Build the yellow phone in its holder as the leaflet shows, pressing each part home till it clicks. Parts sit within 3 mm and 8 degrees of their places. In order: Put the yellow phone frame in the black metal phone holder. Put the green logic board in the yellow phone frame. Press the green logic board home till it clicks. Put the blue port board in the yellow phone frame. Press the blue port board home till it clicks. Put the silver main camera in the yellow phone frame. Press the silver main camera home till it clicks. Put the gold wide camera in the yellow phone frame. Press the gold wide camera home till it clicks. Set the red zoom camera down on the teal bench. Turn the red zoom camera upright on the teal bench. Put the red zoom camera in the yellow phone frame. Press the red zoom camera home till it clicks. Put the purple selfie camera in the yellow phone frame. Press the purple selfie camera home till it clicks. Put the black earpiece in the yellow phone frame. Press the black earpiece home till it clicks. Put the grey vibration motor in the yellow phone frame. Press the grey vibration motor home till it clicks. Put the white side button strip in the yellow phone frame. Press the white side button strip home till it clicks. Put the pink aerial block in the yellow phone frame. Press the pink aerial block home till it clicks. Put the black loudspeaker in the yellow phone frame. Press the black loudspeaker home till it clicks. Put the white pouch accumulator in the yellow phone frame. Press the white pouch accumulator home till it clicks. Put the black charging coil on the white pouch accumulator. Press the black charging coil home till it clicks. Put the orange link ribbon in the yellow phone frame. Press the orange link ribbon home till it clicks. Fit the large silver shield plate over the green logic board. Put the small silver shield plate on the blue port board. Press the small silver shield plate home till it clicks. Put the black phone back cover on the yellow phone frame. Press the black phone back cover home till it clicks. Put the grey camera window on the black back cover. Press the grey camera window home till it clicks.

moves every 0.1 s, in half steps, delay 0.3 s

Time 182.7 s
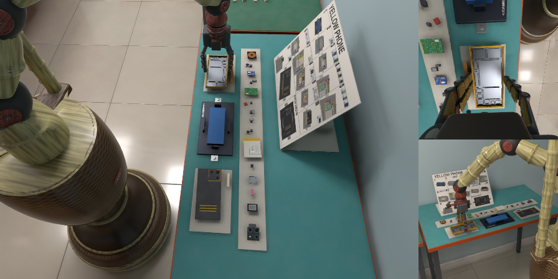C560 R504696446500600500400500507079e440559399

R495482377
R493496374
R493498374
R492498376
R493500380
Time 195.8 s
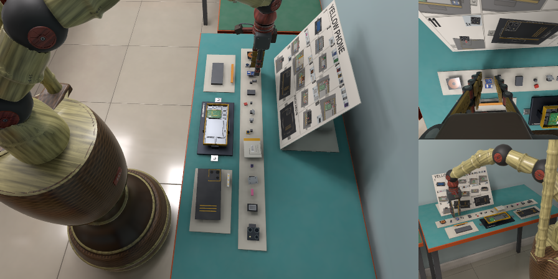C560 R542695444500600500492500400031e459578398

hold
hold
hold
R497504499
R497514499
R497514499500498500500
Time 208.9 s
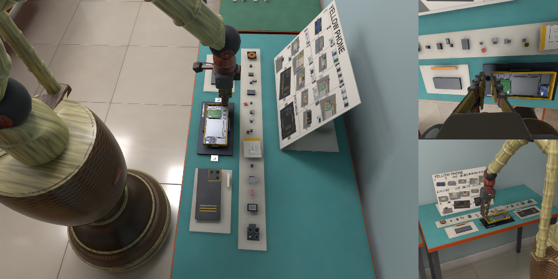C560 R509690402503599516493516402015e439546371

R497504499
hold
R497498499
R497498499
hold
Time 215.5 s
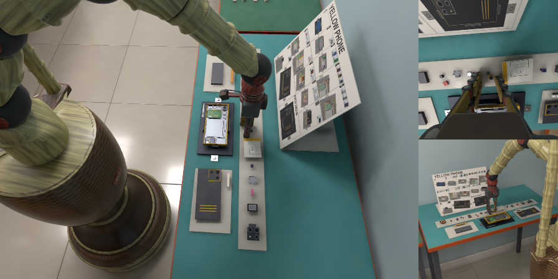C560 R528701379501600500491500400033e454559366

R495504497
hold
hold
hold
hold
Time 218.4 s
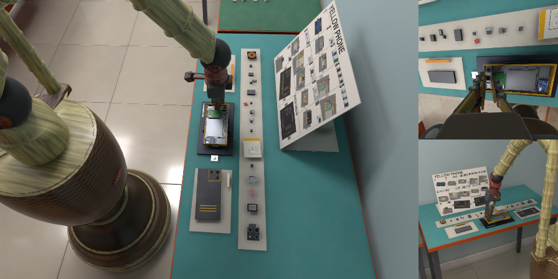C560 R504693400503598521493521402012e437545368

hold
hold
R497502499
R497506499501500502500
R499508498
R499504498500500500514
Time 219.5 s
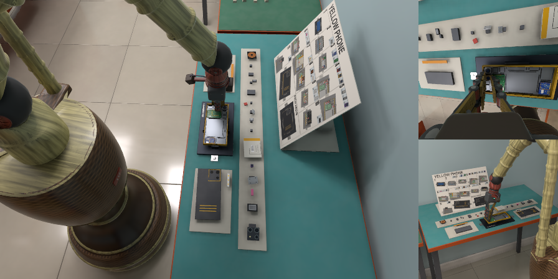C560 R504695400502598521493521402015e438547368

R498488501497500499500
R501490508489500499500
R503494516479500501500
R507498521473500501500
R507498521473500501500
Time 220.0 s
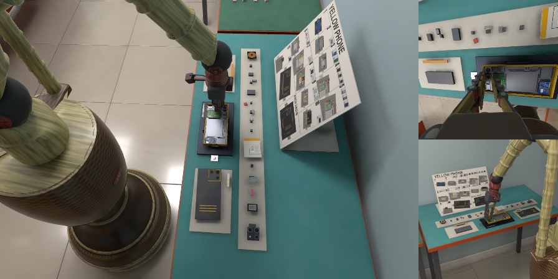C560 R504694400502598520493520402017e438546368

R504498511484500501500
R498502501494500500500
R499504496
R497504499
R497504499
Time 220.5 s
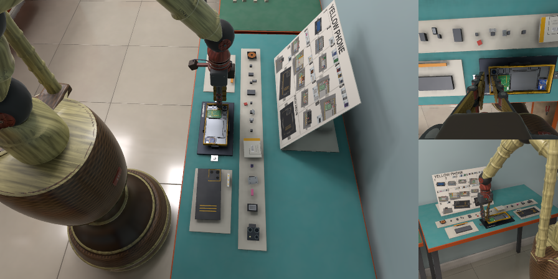C560 R506694405501600500493500400018e439548377

R497502499
R497494499
R497486499
R497484499
hold
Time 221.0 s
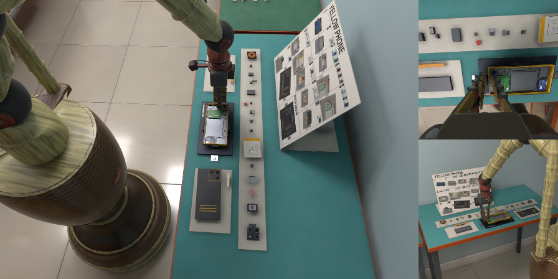C560 R506695404501600500493500400018e440548378

hold
hold
R509484501501496497500
R524470502503488495504
R556470504502470487500
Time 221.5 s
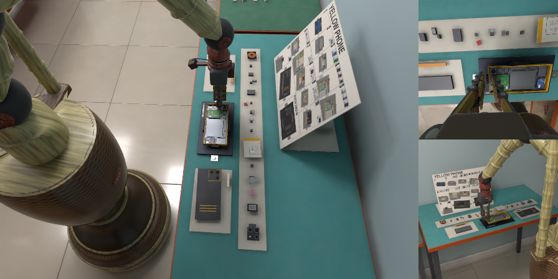C560 R505694404501600500493500400018e439548377

R583484508502456480500
R585506507502456480500
R568522507501464483500
R539526504500478487500
R513522500
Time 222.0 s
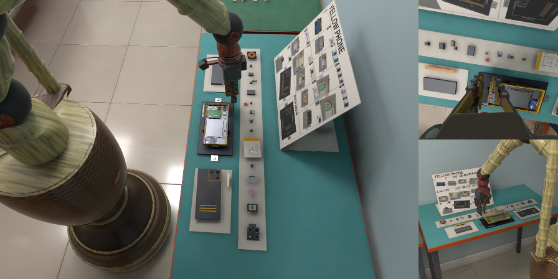C560 R519689406511599503517501401021e440548376

R499516498501498497500
R497508499
R497502499
R497502499
hold
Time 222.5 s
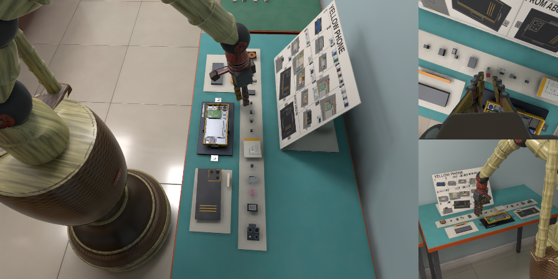C560 R527696407517598505531500405021e446554377

R497498499
hold
hold
R497506499
R497514499
R499518498
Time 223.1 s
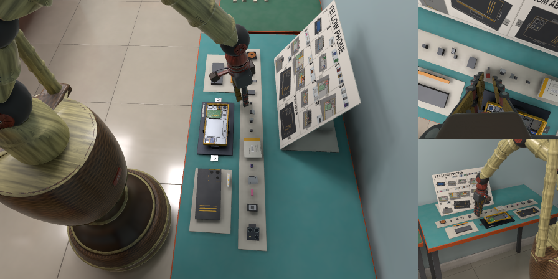C560 R527697407517598505530500405021e446554377

R500512500
R497508499
R497502499
R497502499500500500490
R497502499500500500487
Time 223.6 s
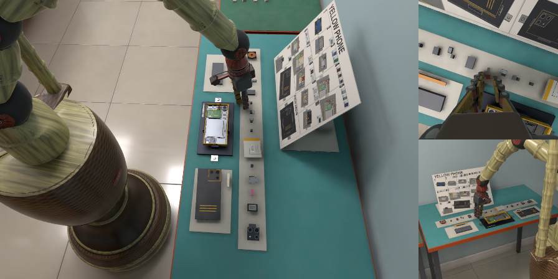C560 R527701407517598505530500405021e448556378

hold
hold
hold
hold
hold
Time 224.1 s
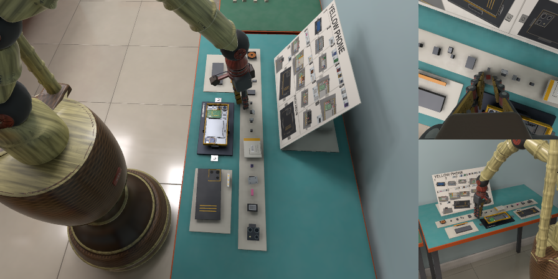C560 R527701407517598506531500405019e448557378

hold
R499500496499500498496
R499500496499500498504
hold
hold
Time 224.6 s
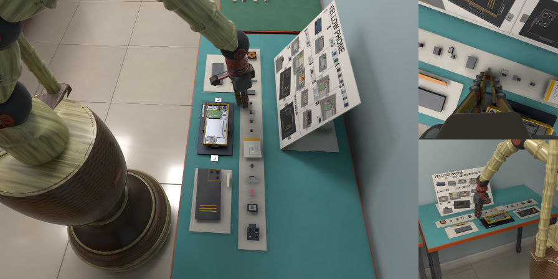C560 R527701407517598506530500405011e448557378

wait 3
R499484496
R496464499496498499500
R484440514484484503500
R470432531469470508500
R459450548454458513500
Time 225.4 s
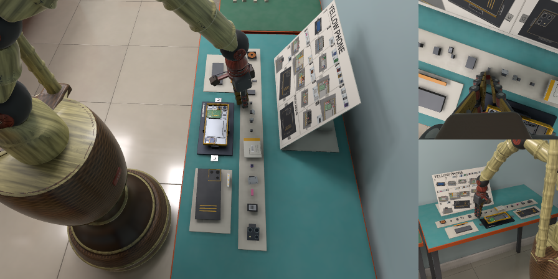C560 R527700407517598506530500405011e448556378

R453476556446448520500
R450494559444446527500
R450496559445446531500
R448496558446448535500
R446496558448450541500
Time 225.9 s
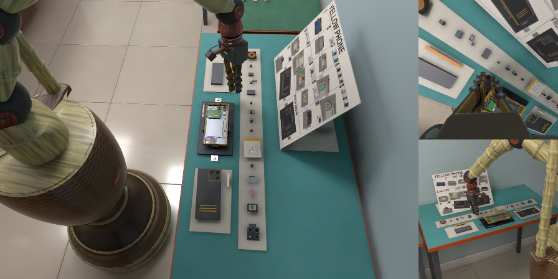C560 R519688416511597480558477422011e442554390

R448500558450454546500
R451504555455460547500
R456512546462468542500
R463520536470476535500
R475524519480484523500
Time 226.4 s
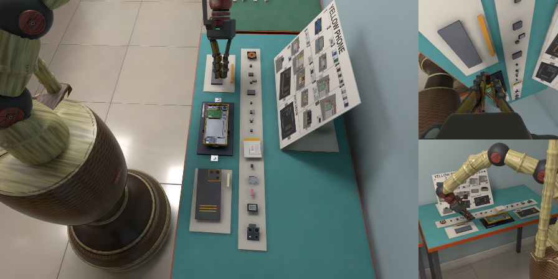C560 R507688432500579438593478471011e444573416

R487522506491492511500
R494516500497498503500
R496508499
R496504499
R497502499
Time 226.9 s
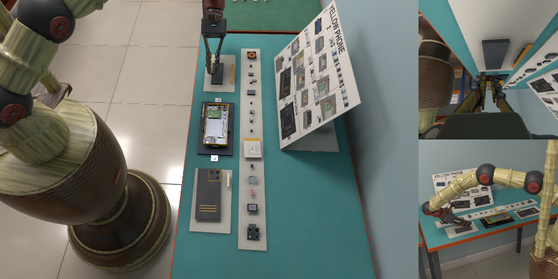C560 R499693441495561421600499493011e444593429

hold
hold
hold
R497506499
R496514501
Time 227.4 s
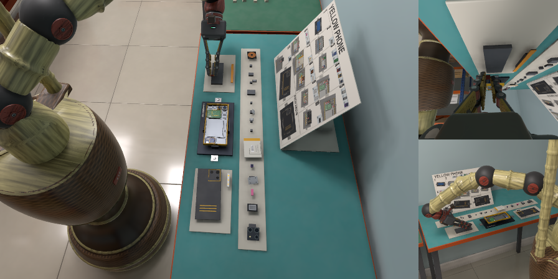C560 R499696441495560420600499493011e445595430

R496514501
R497508499500500500515
R497502497500500500507
R497498497
hold
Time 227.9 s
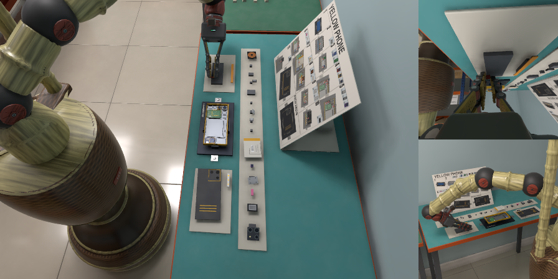C560 R499699441495560420600499493011e445598431

hold
hold
hold
R497492499
R497488499
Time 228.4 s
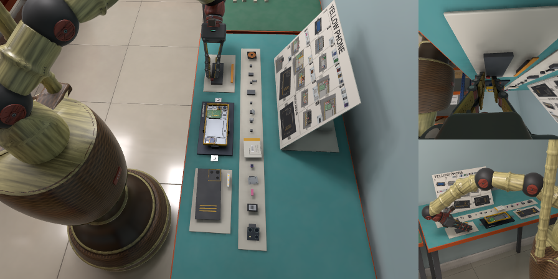C560 R499699441495560420600499493018e445598431

R499484498
R499480496
R497476497
R497474499502500499500
R497468499506500500500
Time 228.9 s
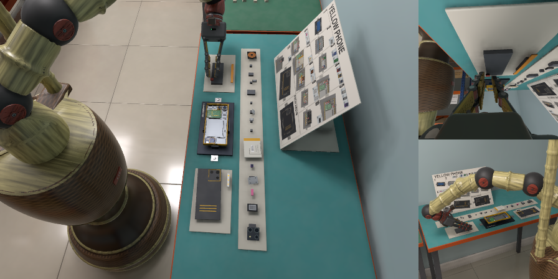C560 R499696441495560420600499493018e445596430

R499464496515500499503
R497468491535500499500
R496478487556500496500
R497484486566500495500
R496494487568500494500
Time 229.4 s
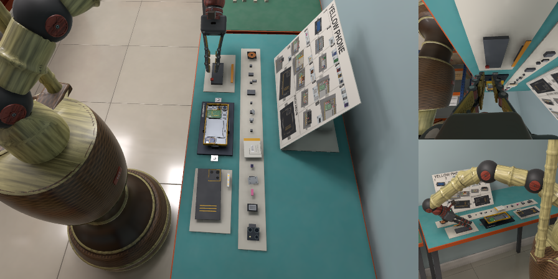C560 R499690440495570429600500493018e443583425

R496498489570500495500
R497498491571502497500
R499496490570502495500
R498496488566500495500
R498498488558500495500
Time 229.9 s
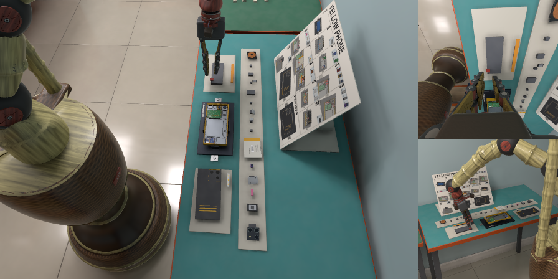C560 R499689437499599483600500493021e436553399

R499502490547500497500
R500508494533500497500
R499510496521500499500
R497508499
R497506499
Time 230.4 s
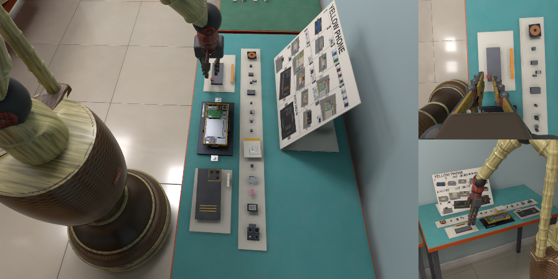C560 R499690435503596528600499493021e434546383

R497504499
R497502499
R497500499
hold
hold
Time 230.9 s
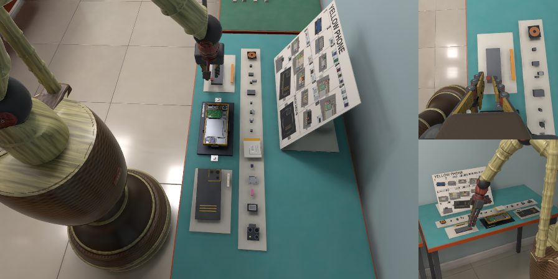C560 R499692435503594534600500493021e435548381

hold
R497504499497500499495
R497510499494500500500
R497514499490500501500
R499512498489500499505
R497510499489500499500
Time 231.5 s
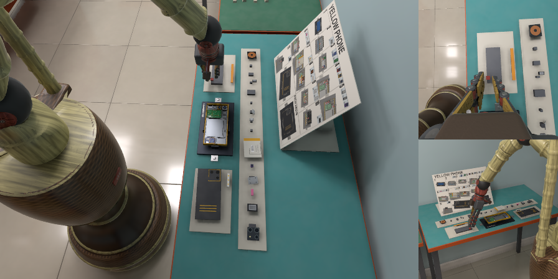C560 R499694434503595532600499493021e436549381

R497508497489500499500
R497508497490500501500
R497506499492500501500
R497504499492500501500
R497504497494500500500
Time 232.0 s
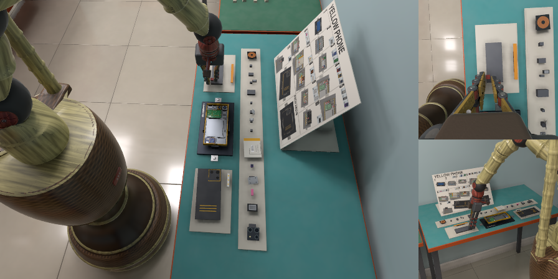C560 R499698434502597523600499493016e438550385

R497502499
hold
hold
R497502499500500500493
hold
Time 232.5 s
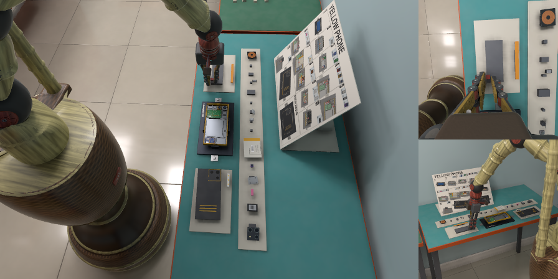C560 R499699434502598518600499493016e438551388

hold
hold
hold
R495502497
R495502497501500502496
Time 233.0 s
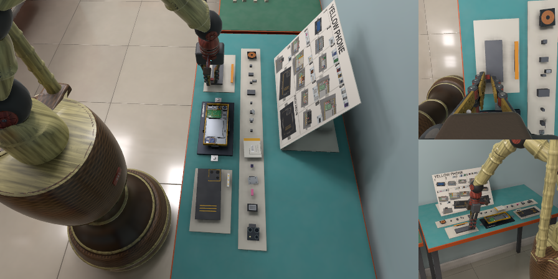C560 R499699434502598518600499493015e438552388

hold
hold
hold
R493482498499498498500
R493462498498494494500
R497444499494478475500
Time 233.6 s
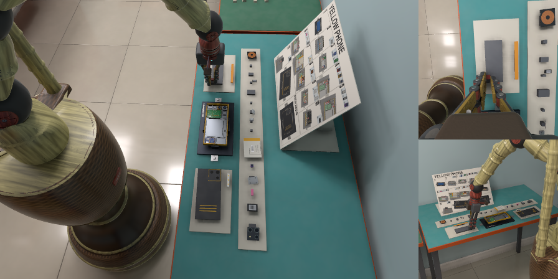C560 R499699434502598518600499493011e439552388

R497446497486462458500
R495464497483458455500
R496484501482462460500
R498496501483466463500
R496496501482468466500
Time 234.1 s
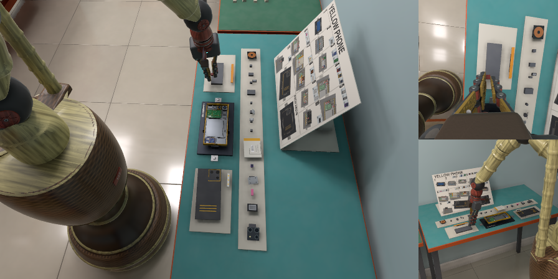C560 R498690434516598514598483509011e429544386

R494494500480470465500
R495494497477470463500
R495494497473468463500
R497496497462464456500
R497496497453460448500
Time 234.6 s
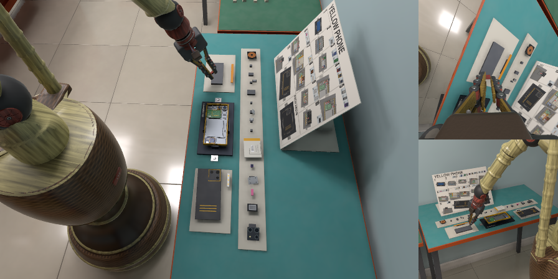C560 R498689434547588507577455546011e412549385

R496496499445458444500
R494494500442462446500
R494496500440468446500
R494504500439474449500
R494516500443482456500
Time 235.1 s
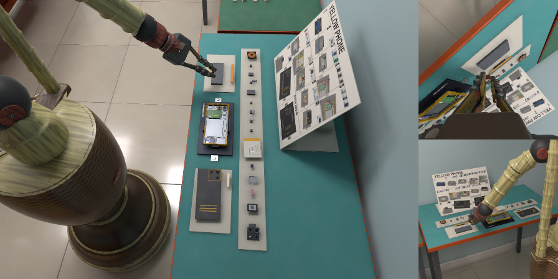C560 R497688434579561498534459585011e402564387

R493526498454488465500
R495528497471492478500
R496526495488496489500
R496516495
R497508497
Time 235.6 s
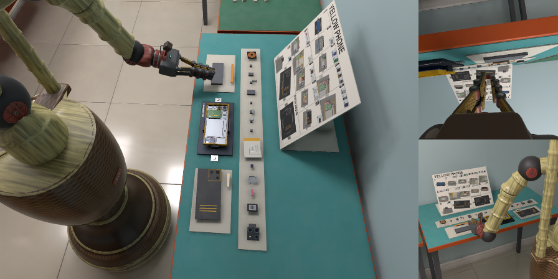C560 R496691435596527493509495599011e404580399

R497504499
R499502498
hold
R497498499
hold
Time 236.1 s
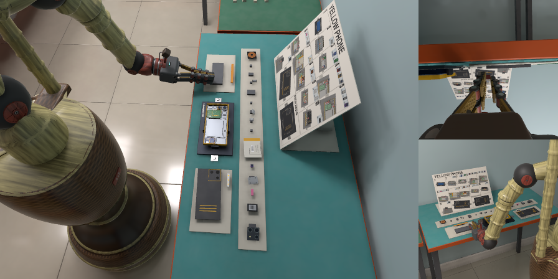C560 R496696434597522493507500600011e406586402

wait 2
R497504499
R497510499
R497512499
R497506499501500502514
R497500499501500502507
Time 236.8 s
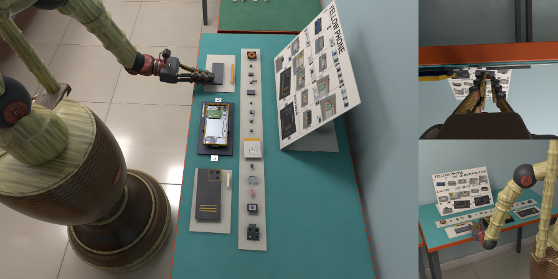C560 R496698434597522493507500600011e406588403

hold
Re511498521
Re511498521
R497498499
hold
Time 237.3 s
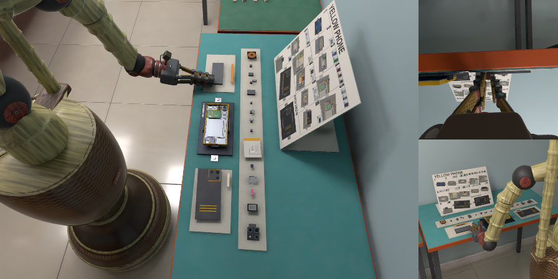C560 R496700434597523493507499600011e407588403

R497492497
R497488499
R498482501
R499480498
R499478498
